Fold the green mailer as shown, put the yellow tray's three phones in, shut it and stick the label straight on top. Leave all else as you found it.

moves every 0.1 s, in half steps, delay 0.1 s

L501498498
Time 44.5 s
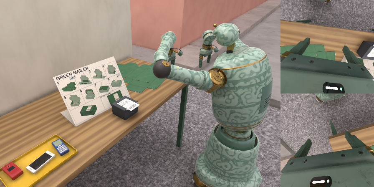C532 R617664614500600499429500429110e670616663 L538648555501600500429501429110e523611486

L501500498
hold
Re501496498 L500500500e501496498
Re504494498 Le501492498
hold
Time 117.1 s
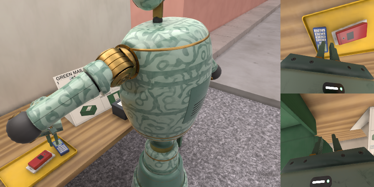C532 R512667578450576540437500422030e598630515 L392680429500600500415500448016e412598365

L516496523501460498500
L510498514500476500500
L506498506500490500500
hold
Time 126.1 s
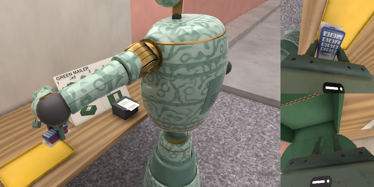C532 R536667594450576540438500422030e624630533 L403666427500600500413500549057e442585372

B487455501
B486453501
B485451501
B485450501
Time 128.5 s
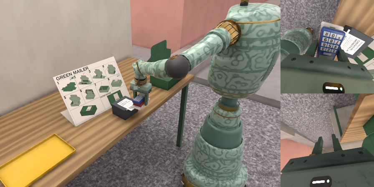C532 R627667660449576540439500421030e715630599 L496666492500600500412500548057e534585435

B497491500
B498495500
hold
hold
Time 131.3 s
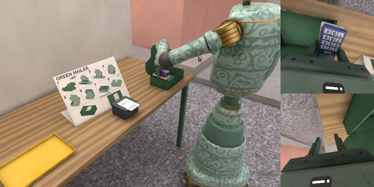C532 R580672648439574530447490416045e678645603 L533670587500600499438499422057e534609517

L510500538
L504498515
hold
L500498500
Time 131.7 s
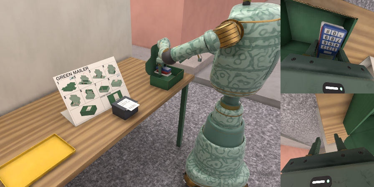C532 R580672648439574530447490416045e678645603 L536670595500600500440500420057e537608522

L500498500
L500504500
L502536501
L502572501
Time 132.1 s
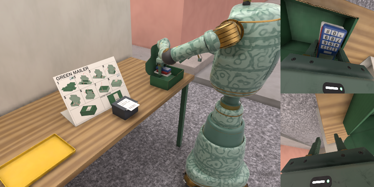C532 R580672648439574530447490416045e678645603 L536673595500600500440500420057e538610523

L502588501
L500586500
L501560498
L501530498501500503510
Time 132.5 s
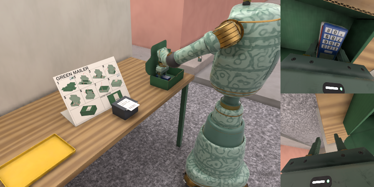C532 R580672648439574530447490416045e678645603 L536691595500600500440500420057e545616526

L500508500
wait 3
L501500498
hold
hold
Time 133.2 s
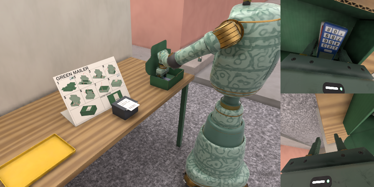C532 R580672648439574530447490416045e678645603 L536692595499600500440500420067e545616526

hold
R499480497501478498500e507490529 L501460498
R496460495504458498500 L501418498
R496448495504450498500 L503398499
R496450495502448497500 L504404493501502498497
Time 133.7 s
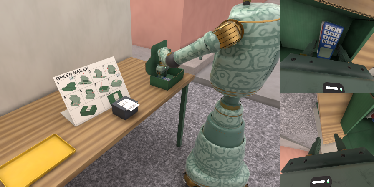C532 R579667647435574519464492407045e680641613 L536681595499600500440500420067e540612523

R496450495502448497500 L492426480507518500500
R496450495504448498500 L477450465514536500500
R494448494504448498500 L471462457519544501500
R493450496502448497500e478460558 L471464457521546502496
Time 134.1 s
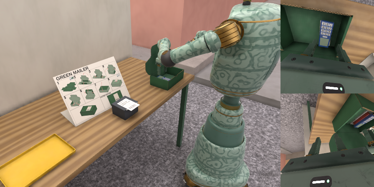C532 R578657646434575496501495400045e680632629 L533667590500600508427506432064e532610510

R488454499502450497500 L472464459522546503500
R482456505502450497500 L471464461521546502500
R473464511504450498500 L471464461521546502500
R466472518504450498500 L472466459522546500495
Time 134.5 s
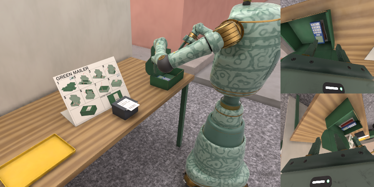C532 R575647647442577473538496407045e671623639 L527659582503597524408513462060e528609494

R461482522502450497500 L472466459522546500500
R460488524502450497500 L471464461522546503500
R459492525503452499500 L470464463522546503500
R462494525503458499500 L469464464521546502495
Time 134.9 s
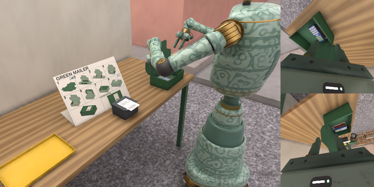C532 R566644652457578455570497428045e651613644 L520651573512592538401515497055e526607480

R472496517503476499500 L462466474521546502500
R484498509503492499500 L456470487522546503500
R494500506 L452476506522546503500
R499500502 L450482524519546503495
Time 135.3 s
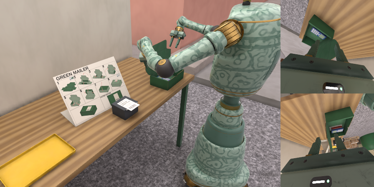C532 R561643655465578449580498441045e641608644 L511645569526585546406511532050e526605479

L451490537519542503500
L456494540518536502500
L468494529511522502500
L483496518503508502500
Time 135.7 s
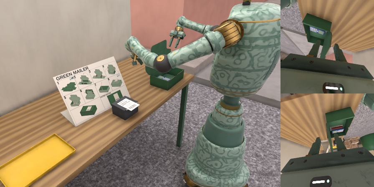C532 R561643655465579449580498440045e641608644 L502643576539578548419504559045e525603494

L493498507
L499500502
hold
hold
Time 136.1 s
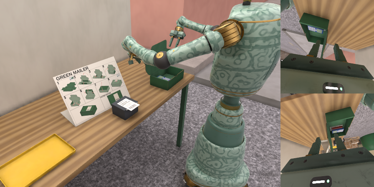C532 R561643655464579449580498440045e641608644 L500643578539578548420503560045e525603495

hold
hold
hold
R500498500
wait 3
R487524479 L519524515501500503500
R476548460500502500489 L535546531501500503489
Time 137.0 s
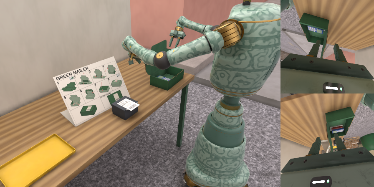C532 R561644655464579450580498440045e640609643 L500643578539579548420503560045e525604495

R476552460 L534550532
R482538473502500501467 L522538525500502500468
R490522486 L512522515
R497510493500500500488 L506508506502500501488
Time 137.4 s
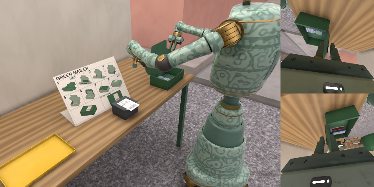C532 R556653647464579450580498440012e638613639 L507653584539579548421502561012e528608499

hold
R502502497500504500500 L503500499500496500500
R508502491501524498500 L511500495500476500500
R516502484503544499500e569550491 L521500490500456500500
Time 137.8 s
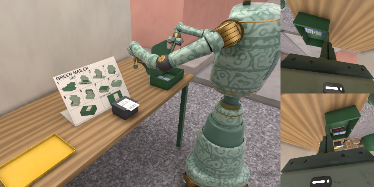C532 R556654647461579453575497434002e642615639 L507653584534579550416501555002e528610496

R520502475502554501500 L531500487502446501500
R518502473502556501500 L534500489501444498500
R515502471500556500500 L533500494501444498500
R510504471500556500500 L534500499501446498500
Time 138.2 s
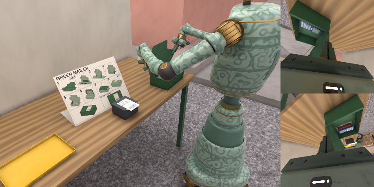C532 R560654643446579471547499412002e658625636 L512653581513579560402500521002e531614480

R510504468500554500500e533534469 L535500502501446498500
R508504467500554500500e520536463 L535500505501446498500
R505506465501554503500e512538453 L536502507504446501500
R503508463503554507500e508542442 L538502509508448503500
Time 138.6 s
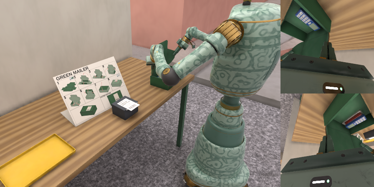C532 R562654637438579497506501400002e664633628 L518654581486579560402498479002e535620477

R501510462503552509500e500544428 L538504511511448505500
R500512461504552512500e495544417 L539504514513448506500
R499514463503552517500 L538506516517450507500
R499518463505550521500 L538510516522452510500
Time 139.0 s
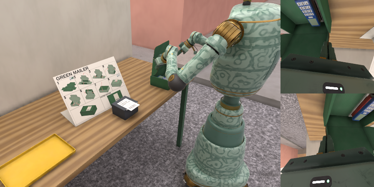C532 R562655631436572527464503407002e664643610 L524655582456573553420496440002e548632483

R499520463506544523500 L536512515525456512500
R501522467507538526500 L533512512527462513500
R505526472513524528500e534510460 L529516507528478519500
R508530477517510528500 L526520501528492523500
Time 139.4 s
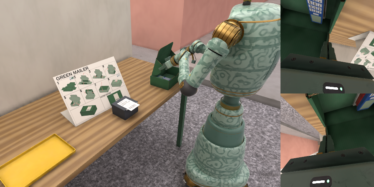C532 R563658625437558553435498424002e668647594 L530659583432558545445500416002e563642488

R511530483520496523500 L522520496523506527500
R511526488520488516500 L518518495515512524500e484492463
R507518490514488507500 L513510499510512514500e482490476
L508504503
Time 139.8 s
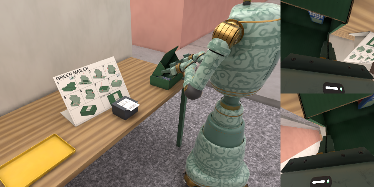C532 R565663623429538559436497424003e677647596 L533663581423539551445501417002e563641482

hold
hold
L507498504502506501522
hold
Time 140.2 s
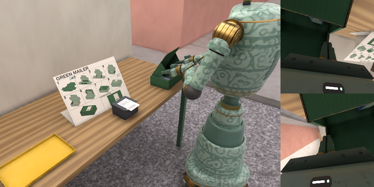C532 R566663623428537559436497423003e677647596 L533663581423538552444501417005e563641481

hold
hold
L519490486501502498506
L552474463
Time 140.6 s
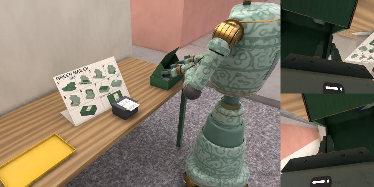C532 R565663622427537558437498422002e677646597 L534663582424537554443501418031e564641480

L554456442489508502503
L516442436471522507500e464472439
L480434441459534511503e423448443
L462428453453538512500e412438455
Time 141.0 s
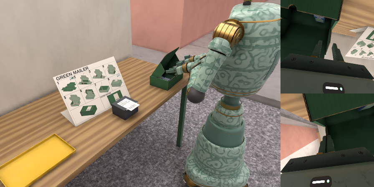C532 R565663622427537557437498422002e677646597 L541653570430543557434490426037e558636468

L456426475453538512504e414438485
L451428505452538514500e414440520
L445432528452538514503e419440549
L443432539453538512500e423438564
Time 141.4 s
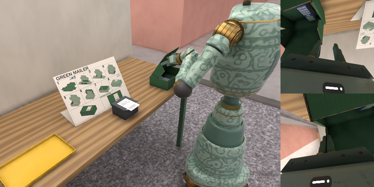C532 R565663622427537557438498422002e677647597 L531637568442557558419462456044e540623470

L447436546453536512504e431436574
L451438551453536512500e441434583
L473448561454538510503
L508468570453538509500
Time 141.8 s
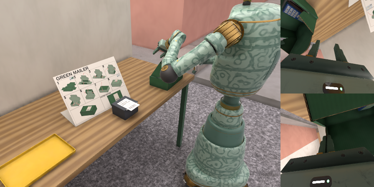C532 R565663622427537557438498422002e677646597 L520624578452571551416447495051e528610488

L536488575454536510504
L552502576454536510500
L559508574459534511503
L561510570467528509500
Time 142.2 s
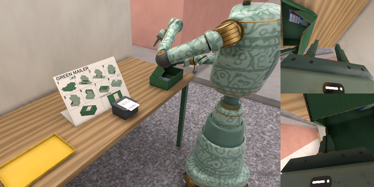C532 R565663622427537557438498422002e677646597 L529622594459583537424446537058e529601513

L548508554477518506500
L524502526
hold
L499500497
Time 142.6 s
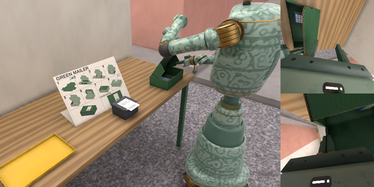C532 R565663622427537557438498422002e677646597 L537623603459587529431450552058e532598524

hold
L511508488
L528520466
L538528458501498498500
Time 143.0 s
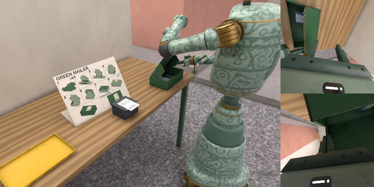C532 R565663622427537557438498422002e677646597 L538624601460586530431450552058e532600521

L535534466
L530540477e507530486
L524546482e512534486
L515548488e512534486
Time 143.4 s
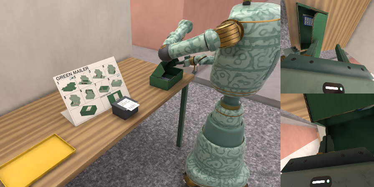C532 R565664622426536557438498422002e678646597 L545631595459586530430449551057e532605518

L507550493
L500550500
L494548506
L490542508
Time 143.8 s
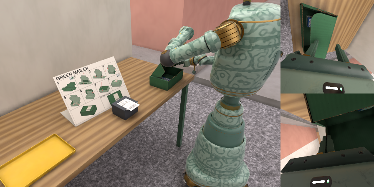C532 R565664622426536557438498422002e678646597 L546641595459586530430449551057e535611516

L486534510
L483528510
L483522510
L487516508
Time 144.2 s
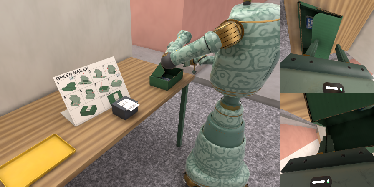C532 R565663622427537557438498422002e677646597 L543647597460587530430450551058e536612515

hold
hold
hold
L500514500504500505494
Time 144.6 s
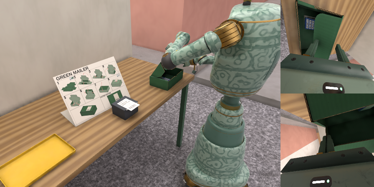C532 R565663622427537557438498422002e677646597 L542648597460587530430450551058e536612515

L503524499508500510487
L499518502506500509500
R500500500500500500520 L496510502504500505500
hold
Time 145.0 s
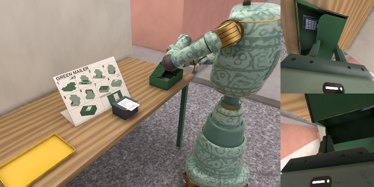C532 R565664622427537557438498422004e677646597 L542651597455583533433444549046e537614514

R500498500499502497500
L496502502
R505498496
R536484476
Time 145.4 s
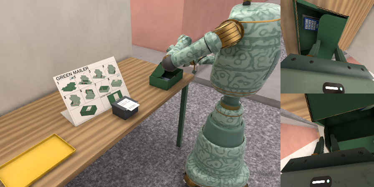C532 R565663622427537558437498422022e677647597 L542651597455583533433444549045e537615514

R569470462
R583474495e580482510
R575490543498498499508 L501502498
R537514571489494488500 L509512494501498503500
